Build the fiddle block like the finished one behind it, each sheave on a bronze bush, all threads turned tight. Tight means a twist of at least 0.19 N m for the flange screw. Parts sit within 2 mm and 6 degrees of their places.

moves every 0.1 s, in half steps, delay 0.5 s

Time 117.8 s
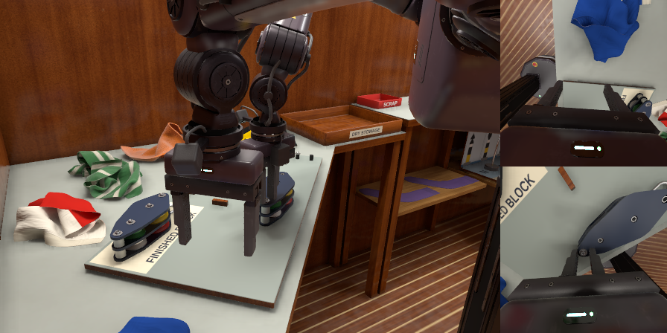C522 R508588420500600500557500582022e536472472 L489572354500600500404500528080e534489297

R501500502500382500500e499500493
R501498502500384500500e500500497
R503498500498384501500e498504501
R504498502498382501500e498504501
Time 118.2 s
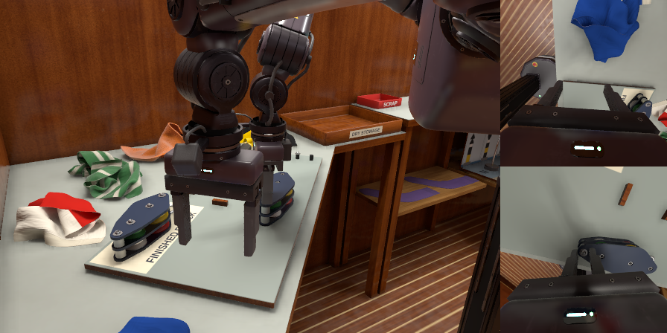C522 R508588420500600500472500596022e536471472 L489572354500600500404500528080e534489297

R503500503500382500500e499502498
R501500502500384500500e501498494
R503498500500384500500e499502496
R503498500500384500500
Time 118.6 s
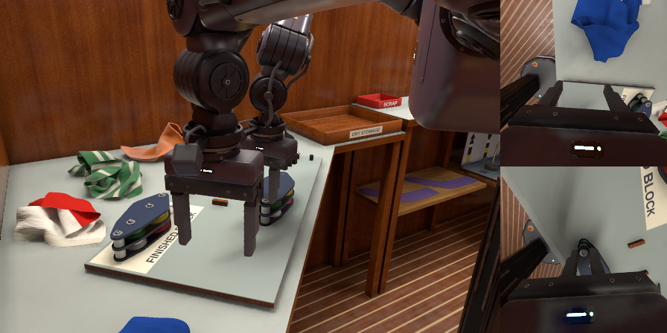C522 R508588419500600500407500537022e536471472 L489572354500600500404500528080e534489297

R503498500500392500478
R504498502500432500500
R503498500498476501500
hold
